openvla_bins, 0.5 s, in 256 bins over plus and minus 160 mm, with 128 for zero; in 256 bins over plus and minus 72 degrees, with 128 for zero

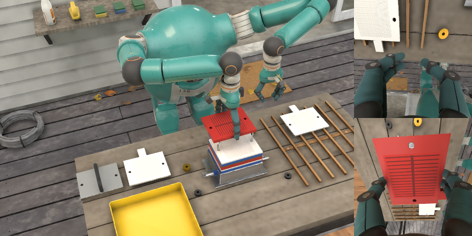R 173 14 1360, 6 74 66, -30 -62 72, 113, tips 0 -65 147, 12 66 148, -12 66 148. L 358 -81 1590, 8 73 68, -95 26 -16, 33, tips 0 26 146, 12 -25 146, -12 -25 146. Base. Camera 1146, -5 -73 -68

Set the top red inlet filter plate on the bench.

42 103 193 128 128 128 199 128 128 128 128 128 128 128 128 128 56 144 72 128 128 128 68 128 128 128 128 128 128 128 128 128 128 128 128
